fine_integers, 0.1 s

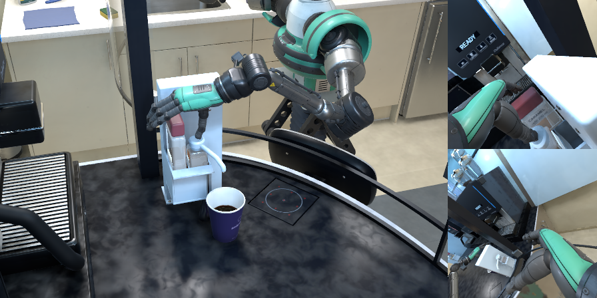R 434 -53 460, -8 93 -36, 98 2 -17, 96, tips 15 -12 123, 21 106 124, 4 106 125, -13 107 122, -28 104 102. L 547 497 262, 37 -8 -92, -91 17 -38, 96, tips 16 6 123, 21 -104 125, 4 -106 125, -13 -107 122, -28 -105 102. Camera 722 1474 902, -23 -78 -58, -96 27 1
43417,-5258,46001,-15115,-13632,-8472,9600,1492,-1201,12307,2112,10563,12425,393,10631,12533,-1256,10666,12163,-2814,10435,10223,54672,49686,26202,-18329,22049,-4485,9600,1559,642,12346,2110,-10405,12479,375,-10591,12501,-1264,-10724,12203,-2823,-10463,10195

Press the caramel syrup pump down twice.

43707,-5085,45923,-15128,-13626,-8450,9600,1492,-1200,12307,2112,10562,12425,393,10631,12533,-1256,10666,12164,-2813,10435,10224,55290,49637,26082,-18276,21956,-4689,9600,1894,852,12334,2100,-10635,12351,383,-10578,12570,-1259,-10722,12205,-2822,-10499,10245
